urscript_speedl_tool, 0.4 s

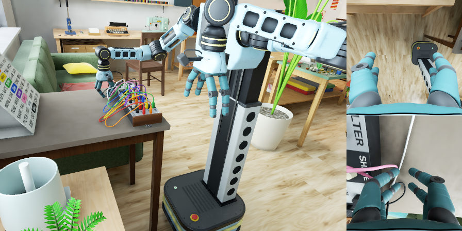R -334 495 1168, 1 100 -2, -84 0 -55, 17, tips 18 -17 131, 19 17 131, -19 16 131, -19 -16 131. L 103 234 554, 0 100 0, -43 0 90, 112, tips 19 66 131, 19 -66 131, -19 -66 131, -19 66 131. Base. Camera 525, 4 46 89, 100 -8 0

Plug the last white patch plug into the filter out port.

speedl(in_tool([0.055, 0.082, -0.035, 0.17, 0.11, 0.33]), a=5) # right
rq_move(228) # right
set_thumb([0.000, 0.006, 0.002]) # right
set_index([0.000, -0.006, 0.001]) # right
set_middle([0.000, -0.005, 0.000]) # right
set_ring([0.000, 0.003, 0.000]) # right
speedl(in_tool([0.000, 0.000, 0.000, 0.00, 0.00, 0.00]), a=5) # left
rq_move(0) # left
set_thumb([0.000, 0.000, 0.000]) # left
set_index([0.000, 0.000, 0.000]) # left
set_middle([0.000, 0.000, 0.000]) # left
set_ring([0.000, 0.000, 0.000]) # left
set_base([0.000, 0.000, 0.000])
